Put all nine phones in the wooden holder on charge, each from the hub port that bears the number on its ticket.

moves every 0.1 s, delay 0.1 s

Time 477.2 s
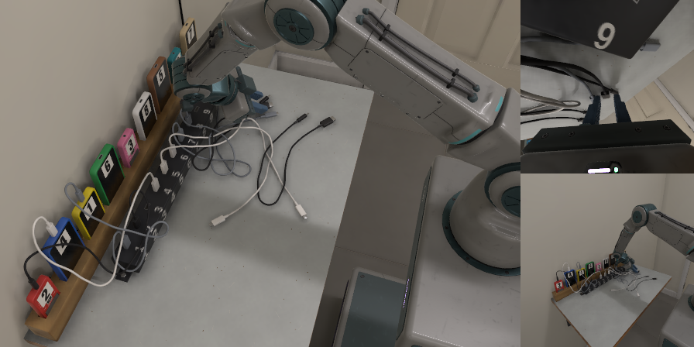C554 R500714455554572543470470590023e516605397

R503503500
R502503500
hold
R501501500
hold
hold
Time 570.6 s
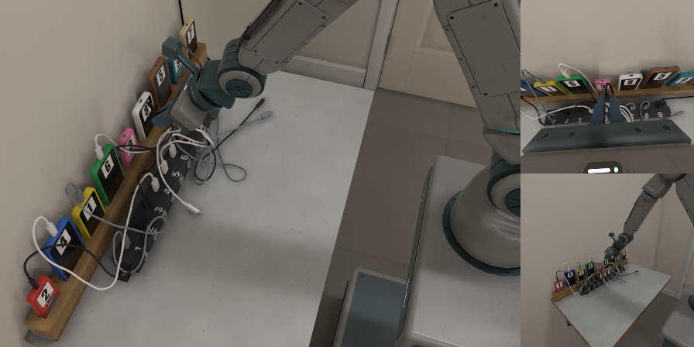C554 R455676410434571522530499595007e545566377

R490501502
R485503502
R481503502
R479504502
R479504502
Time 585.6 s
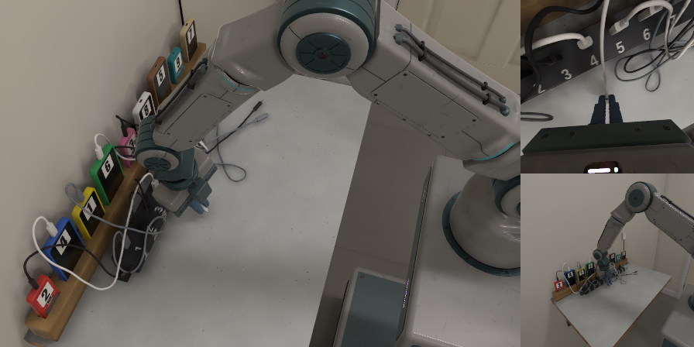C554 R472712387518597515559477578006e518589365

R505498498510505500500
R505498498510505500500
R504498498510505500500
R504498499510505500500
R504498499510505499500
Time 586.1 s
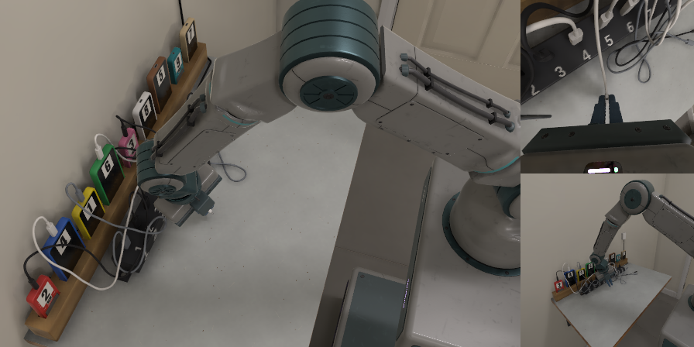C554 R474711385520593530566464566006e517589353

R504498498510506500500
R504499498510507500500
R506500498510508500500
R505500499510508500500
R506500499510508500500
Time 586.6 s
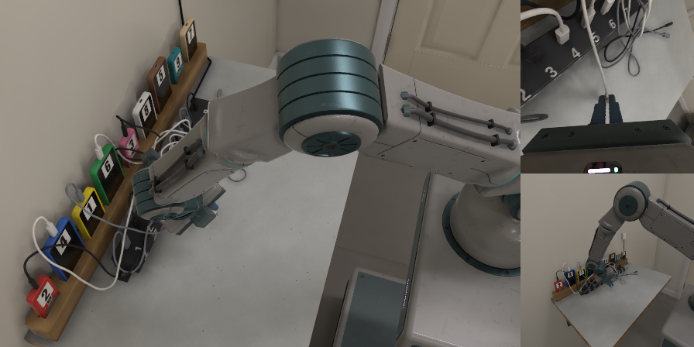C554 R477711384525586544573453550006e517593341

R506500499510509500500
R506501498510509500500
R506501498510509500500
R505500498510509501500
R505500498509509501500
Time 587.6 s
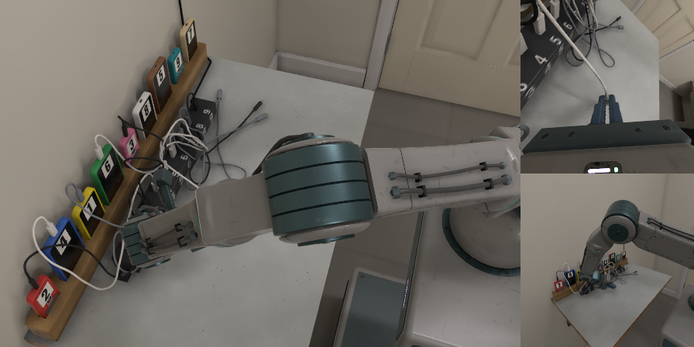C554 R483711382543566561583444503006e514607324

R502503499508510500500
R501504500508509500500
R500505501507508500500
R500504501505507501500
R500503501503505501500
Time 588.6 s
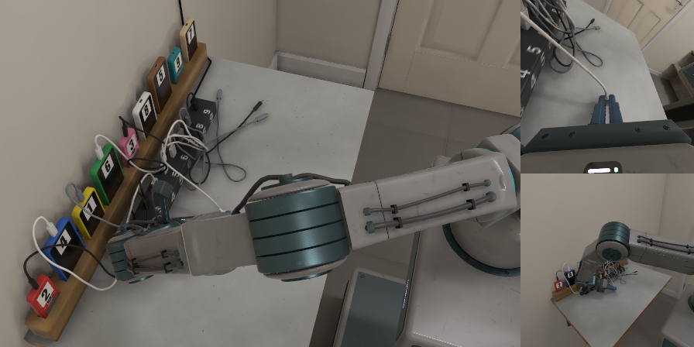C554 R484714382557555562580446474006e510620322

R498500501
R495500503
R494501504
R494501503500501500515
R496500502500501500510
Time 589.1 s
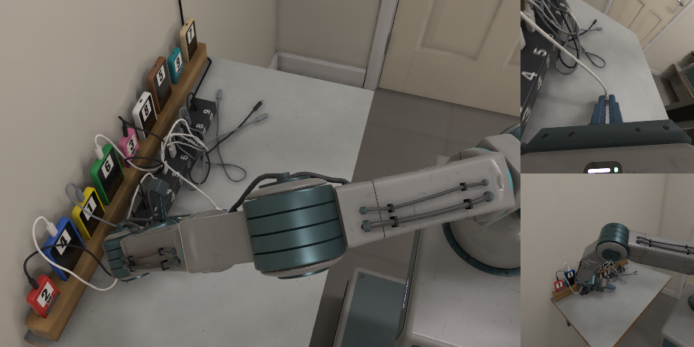C554 R482714383557555562580446474006e509621323

hold
hold
R500500501
hold
hold
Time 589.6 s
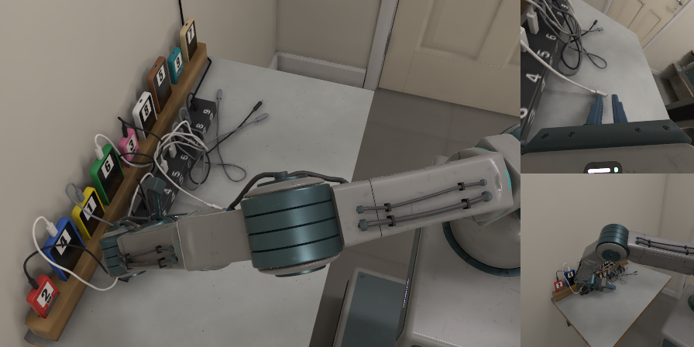C554 R481714384557555561580446474016e508622324

hold
R497495496500500500504
R493490491500499500500
R493488490497498500500
R494488491494496500500
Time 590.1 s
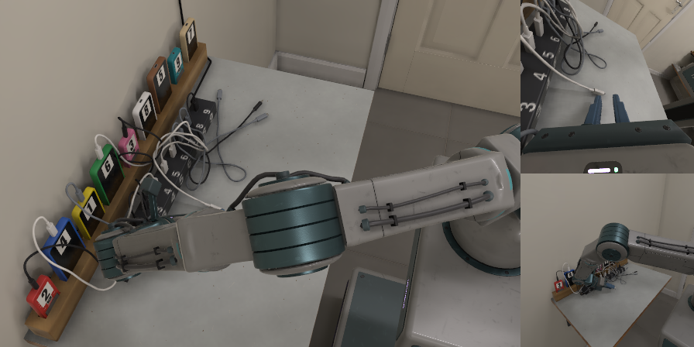C554 R479711381556555561580446475020e509621323

R496490495491493500500
R499493499488492501500
R501495502486491500500
R500496502486491500505
R500496500487491500500
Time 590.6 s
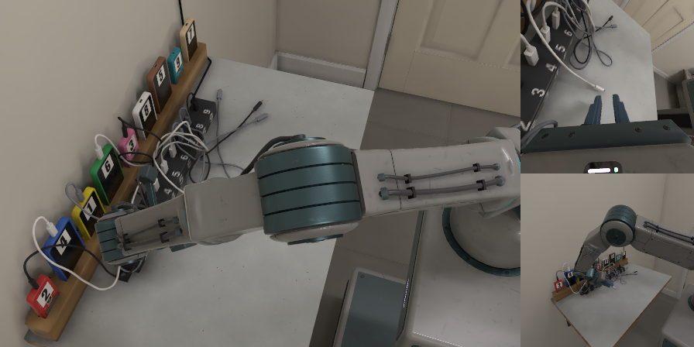C554 R478707380548567556582443498020e512610326

R500495500487491500500
R500495501486490500500
R500495501486490500500
R501495500486491500500
R501495500486491500503
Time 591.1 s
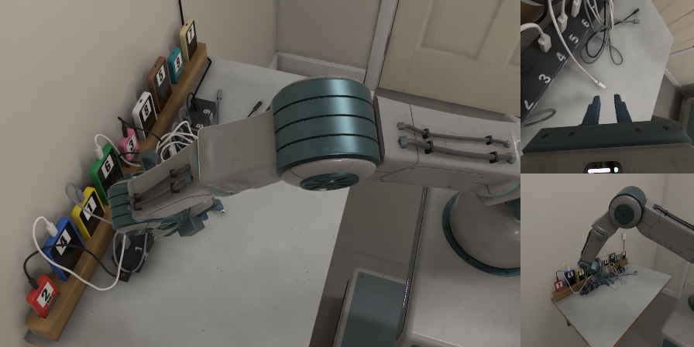C554 R478705380539580545580446527025e516597334

R500497502487491500500
R500499503487491500500
R500500503486491500496
R500500503486491500500
R501500502486491500500
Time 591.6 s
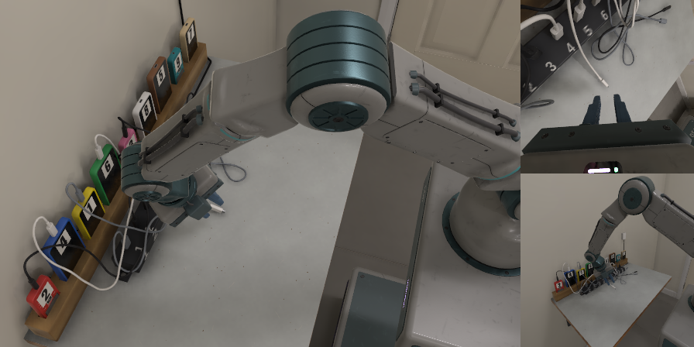C554 R478704381532590529573457553024e519588346

R501501502486491500500
R500501502486491501500
R500501502486491500500
R501500502486491500500
R501500502487491500500
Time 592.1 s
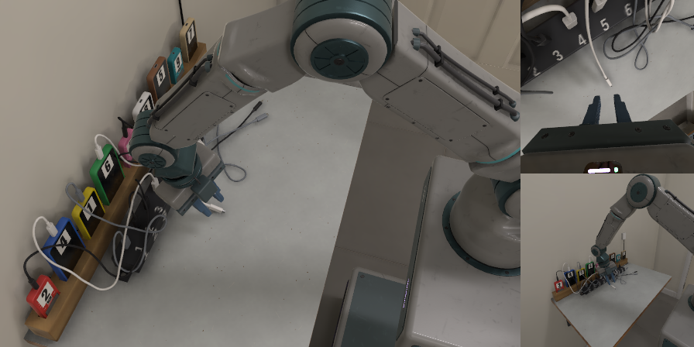C554 R478704382529595510562474574024e521585361

R502500502487491500500
R501500502486491500500
R501500502487492500500
R501500501490493500500
R501500500493495500500
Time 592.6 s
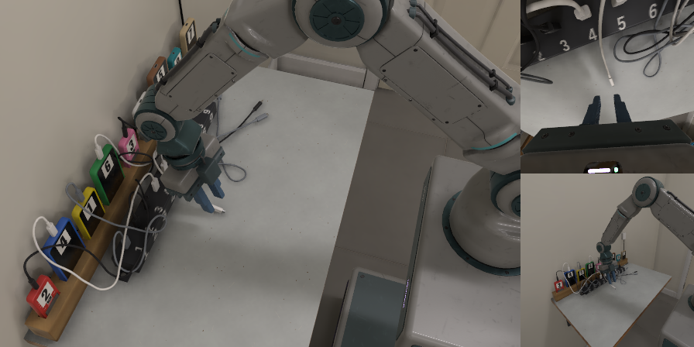C554 R479704384528596492549493587024e522585374

R500500500495497500500
hold
hold
hold
R505495508500497499500
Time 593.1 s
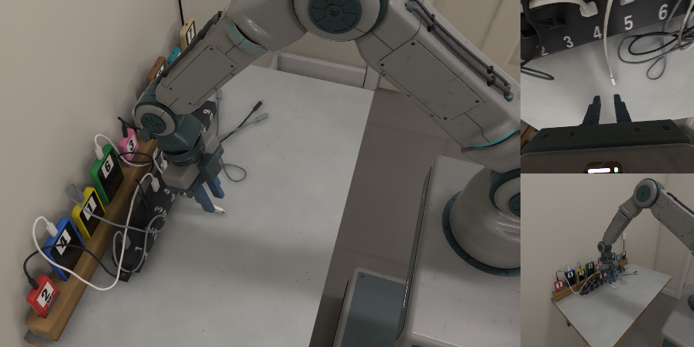C554 R479704384529595487545499589024e523586378

R511490517500493497505
R516485526500490495500
R518483532500488493500
R518486535500487492497
R516491534500486492500
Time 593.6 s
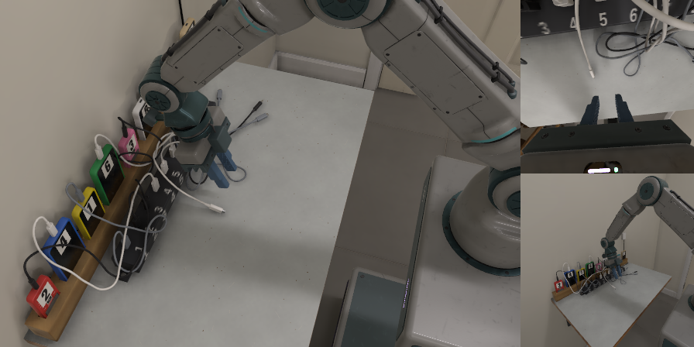C554 R486698396538592492530496595027e525583381

R513495531500486492500
R510497529501486492500
R509498528501486493500
R509498529500486493500
R510498530500486492500
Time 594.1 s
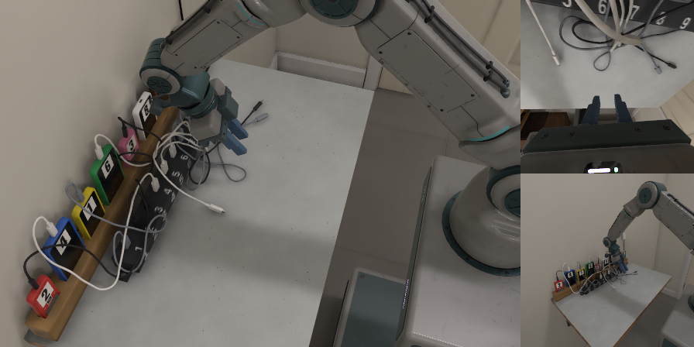C554 R492695412551586504503493600026e524586385

R509498530500486492500
R509498529500486493500
R509499529501486493500
R508503532501486493500
R507507534500486493500
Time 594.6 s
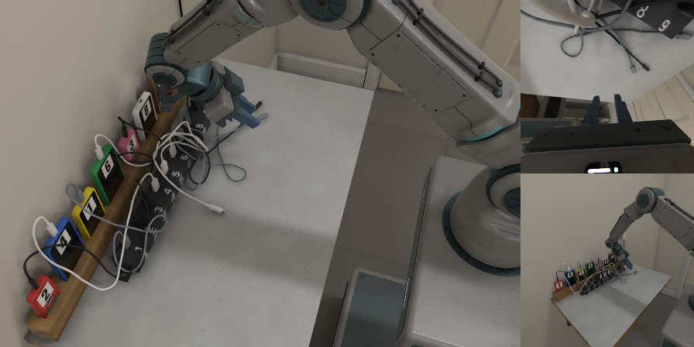C554 R497694429559578519476495597026e522590389

R506514537500487493500
R504519536501488494500
R503522527501491495500
R502521517500494497500
R501518510500496499500
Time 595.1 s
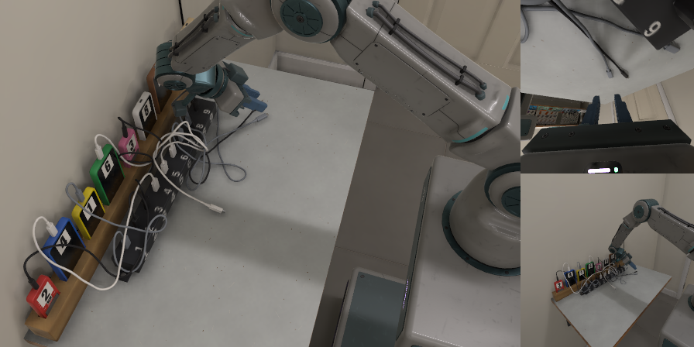C554 R500704446563571532456499590026e518600394

R501514504
R500507501
hold
hold
hold
R501506500500494499495
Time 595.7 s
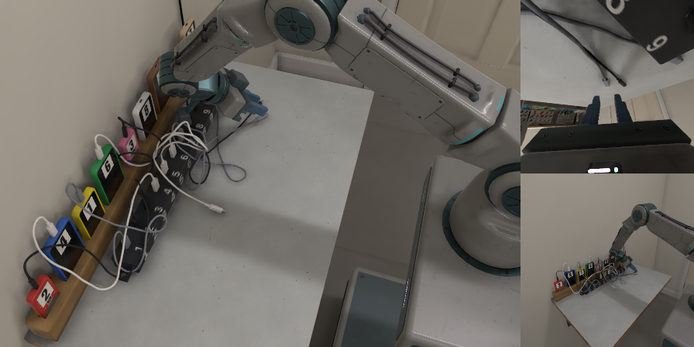C554 R500708448562571533454499589026e516605396

R503513501500489499494
R503517500500491499500
R502515501501496500500
R501509501
R500503500
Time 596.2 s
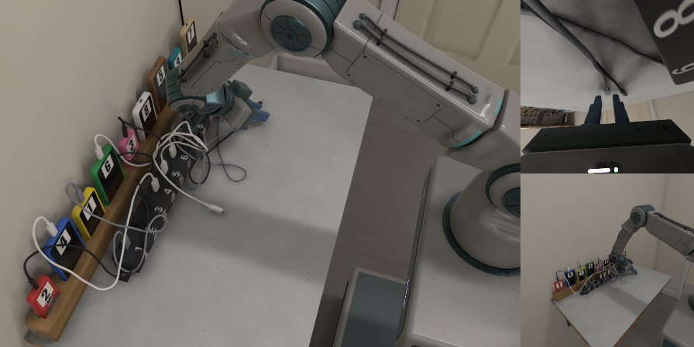C554 R501715448559570541444499583020e515607394

hold
hold
R500502500500500500495
R499503500
R499503500
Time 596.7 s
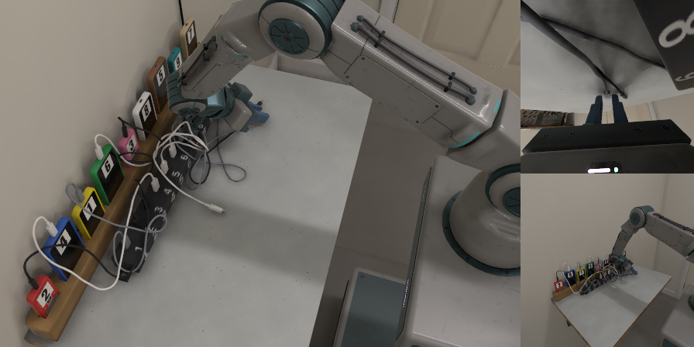C554 R501716448559570541444499583015e514607394

R500502500
hold
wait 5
R500501501
hold
hold
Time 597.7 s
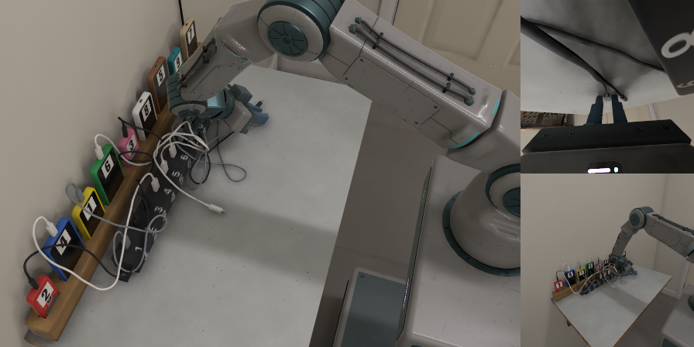C554 R500717448559570541444499583015e514608394

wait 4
R500500501500500500485
hold
R500500500
hold
hold
hold
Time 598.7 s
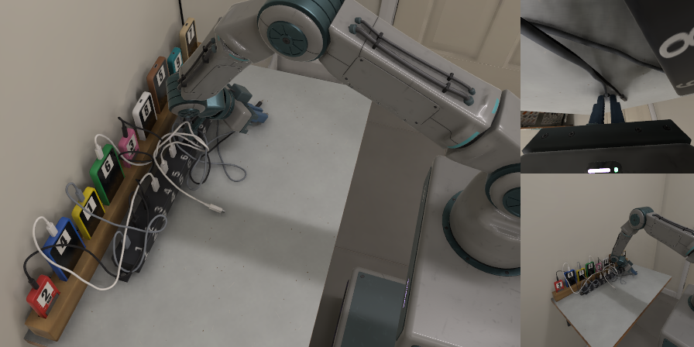C554 R500717448559570541444499583010e514608395

hold
hold
hold
hold
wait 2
R501491501
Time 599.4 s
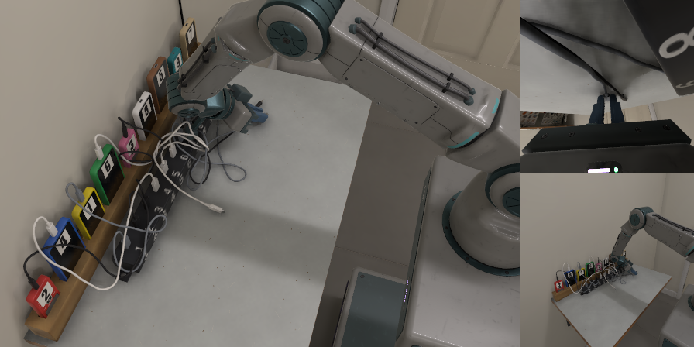C554 R500717448559570541444499583010e514608395

R501482501500500501500
R500473500499501503500
R499469499499502505500
R498470497498504509500
R497475495498506513500
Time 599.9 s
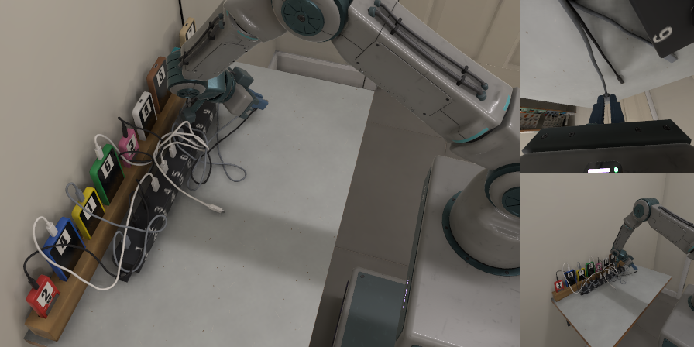C554 R500705448555574539445496584010e519599394

R496478495498507515500
R494480495497507515500
R493482495497507515500
R490485494497507516500
R489488494498507516500
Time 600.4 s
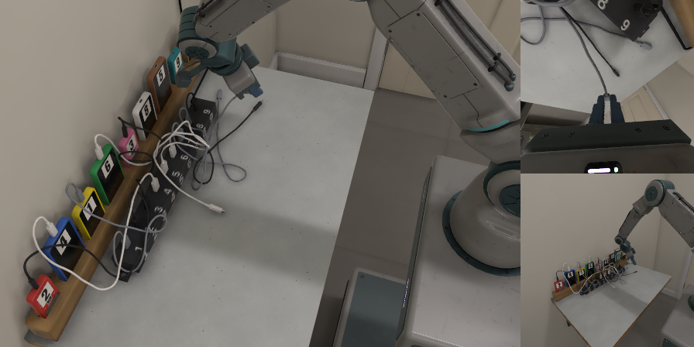C554 R497694445537588530459487590010e530584394

R489489495498507516500
R489489495497507516500
R489489496497507515500
R489490496497507515500
R488490495498507516500
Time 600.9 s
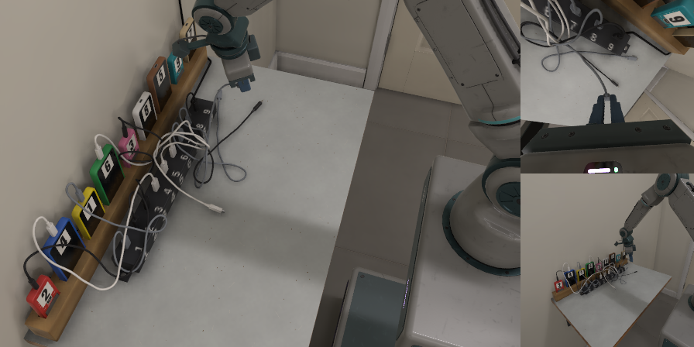C554 R491687443513597522476481595010e540575394

R488488496498507516500
R488488496497506516500
R487489496497506516500
R486490495498507516500
R484492493498507515500
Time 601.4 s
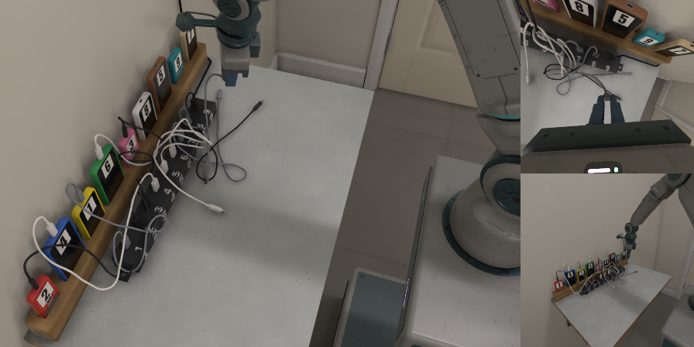C554 R485682440486597518495481598010e550569394

R482492493497507516500
R482493494497507516500
R482492494497507516500
R481493492498507516500
R482493493498506516500
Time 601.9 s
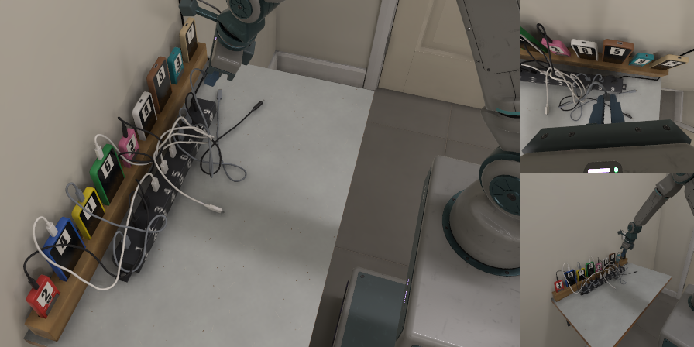C554 R475677437460590517513487598010e556566395

R483493493498506516500
R483492494497507515500
R484492494497506513500
R487494496498505512500
R491496497499504509500
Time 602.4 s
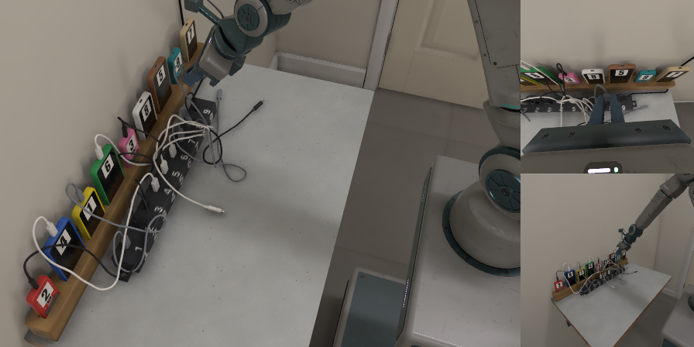C554 R466674433440577520527496596010e560567400

R494497498499502506500
hold
R499499500500500501500
R500500500
hold
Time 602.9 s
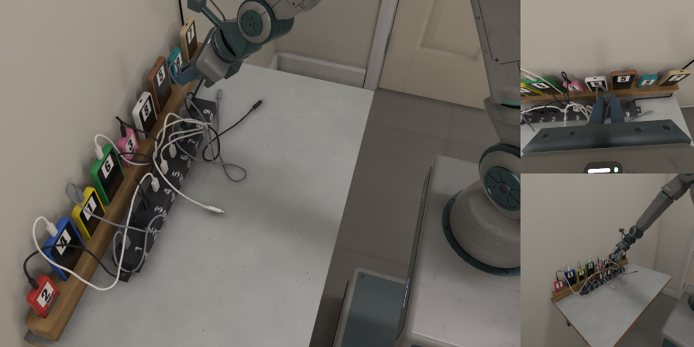C554 R464673433435573521530499595010e562568403

hold
hold
hold
hold
hold
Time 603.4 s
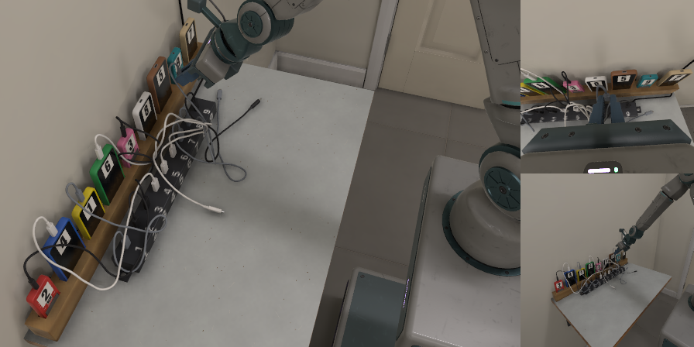C554 R464673432435573521530499595010e562568403

R494501498
R487503497
R479504495
R474505495
R472506495500501500500
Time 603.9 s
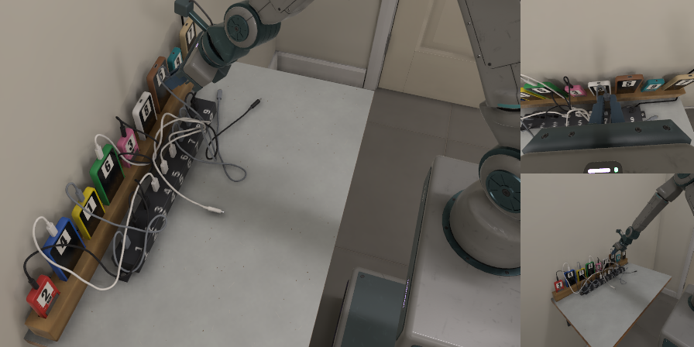C554 R457674431435573521530499595010e557569402

R473508497
R477510498
R483511500
R489510501
R493508502
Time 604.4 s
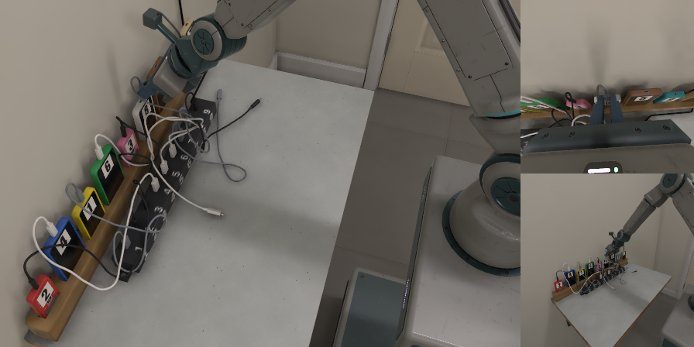C554 R445679430435573521531499595010e544575399

R497504501
hold
hold
R500500500
hold
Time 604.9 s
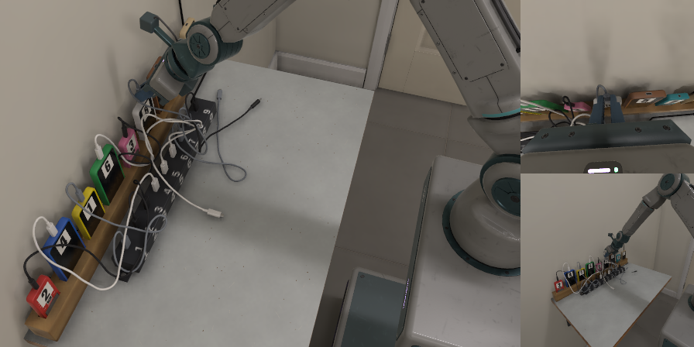C554 R444681430435573522531499595010e542577400

hold
hold
hold
R499501500
R499502499
hold
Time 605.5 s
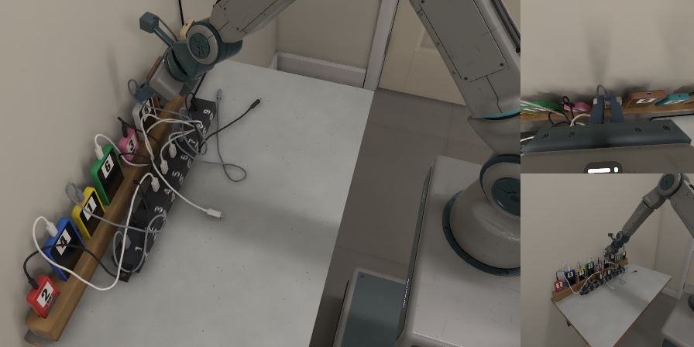C554 R444681430435573522531499595010e542577400

hold
hold
R499501500
R499502500
R500502500
R501502500
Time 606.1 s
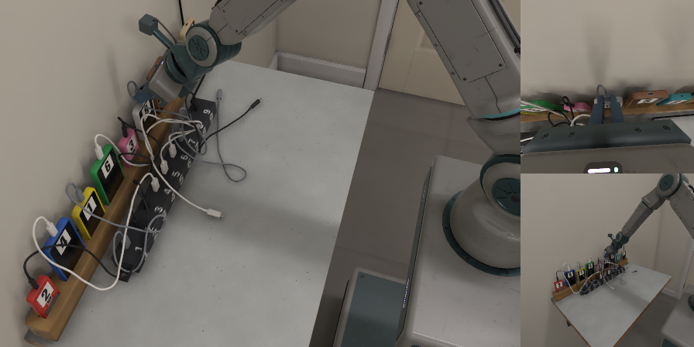C554 R443682430435573522531499595010e542578400

R500503501
R500503501
R500503500
hold
hold
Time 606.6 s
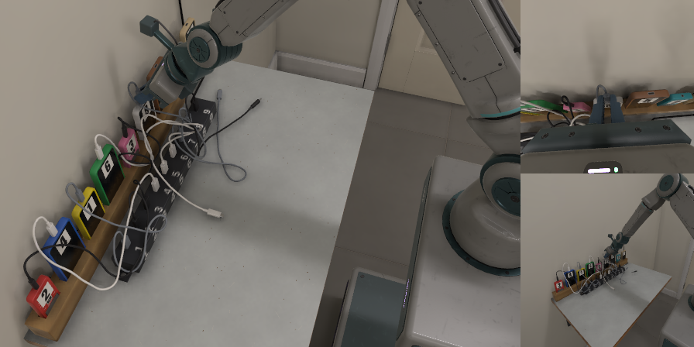C554 R443682430435572522531499595010e542578401

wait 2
R501503500
R501504500
R501506500
R501507500
R501507499
R501508499
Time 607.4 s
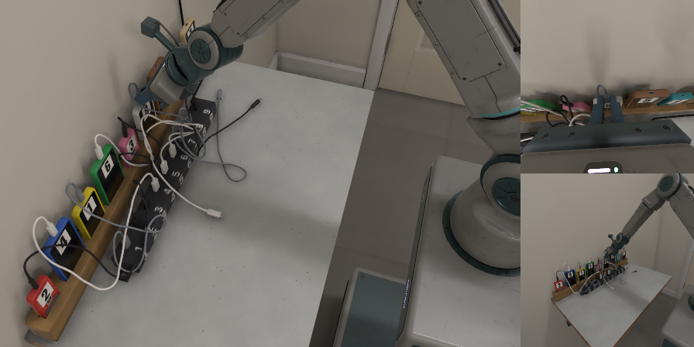C554 R443683430434572522531499595010e542579401

hold
hold
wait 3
R500504499
R500503499
R500502499
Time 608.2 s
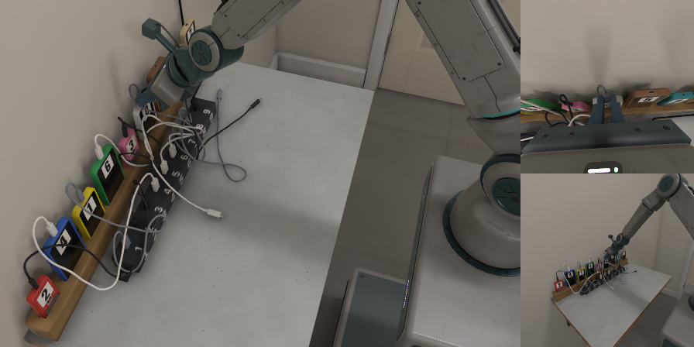C554 R444684430434572522531499595010e541579401

R500501499
hold
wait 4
R500500500
R500499500
hold
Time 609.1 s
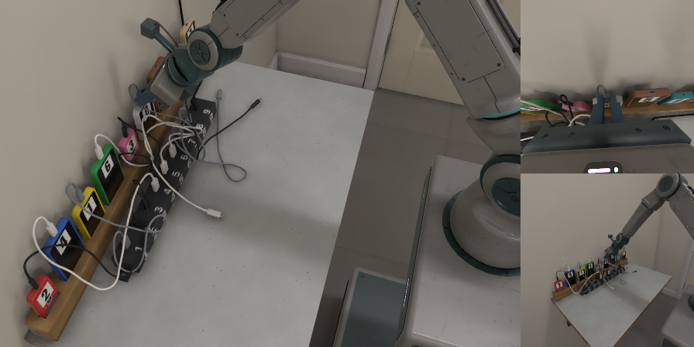C554 R444684430435573522531499595010e541578401

R499499500
hold
hold
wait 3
R500499500500500500515
R500499500500500500509
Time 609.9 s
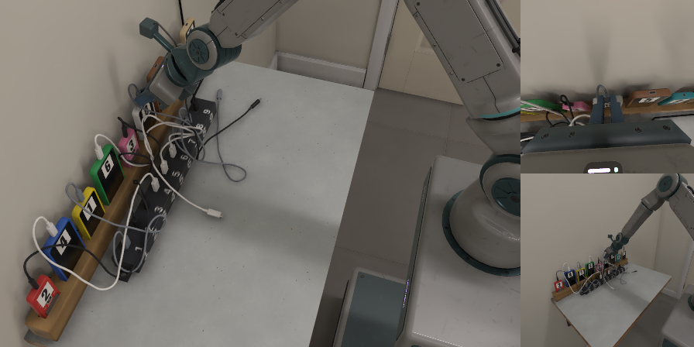C554 R443683430435573522531499595010e541578401

hold
hold
hold
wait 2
R506496498500500500503
R513490496500500500507
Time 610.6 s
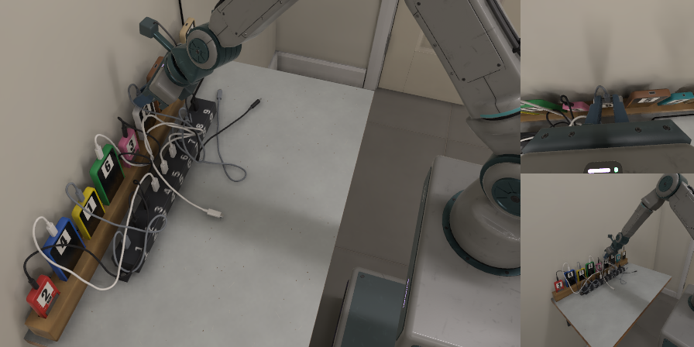C554 R443683430435573522531499595019e541578401

R522485493500500498500
R528483490499500495500
R531483488497500491500
R532485488496500488500
R530488488496500488500
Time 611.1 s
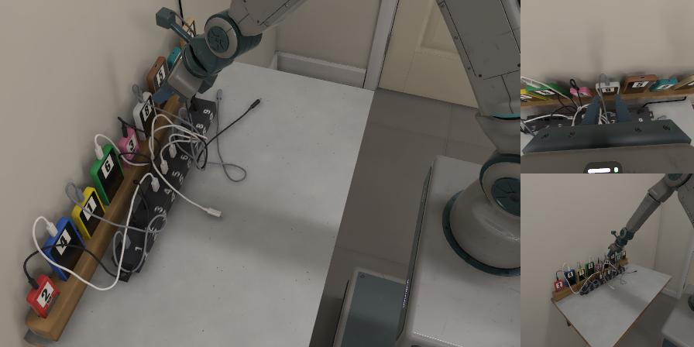C554 R455676426440578520531499595026e550569393

R526490489497500489500
R520493493497500491500
R513496495498500494500
R506499498499500497500
R502499499
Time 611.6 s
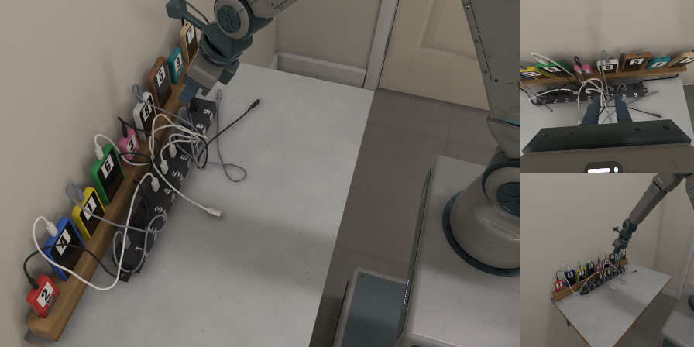C554 R468671421455588516530499595026e555562383

hold
hold
R504503498499500497500
R508507496498500493504
R512510494497500490500
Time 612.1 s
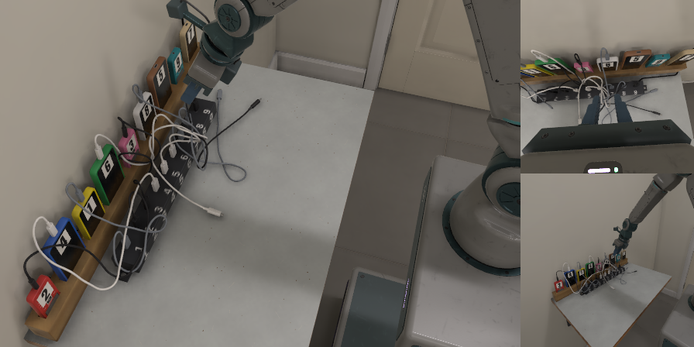C554 R469671420457589515530499595026e555562383

R515512493496500488497
R516513493496500486500
R517514492496500485500
R516514491496500486500
R516513492496500486500
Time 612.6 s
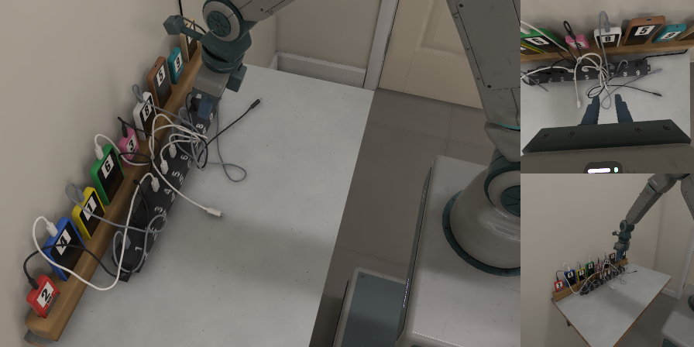C554 R477678417479597508530498595027e549564381

R515512493496500488500
R512509494497500490504
R509506496498500492500
R505504497498500495497
hold
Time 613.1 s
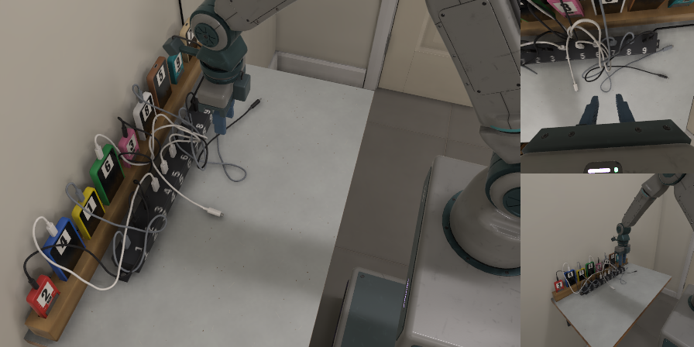C554 R484683413499600502529498596031e544568381

R502501500500500499500
R501500500
hold
hold
hold
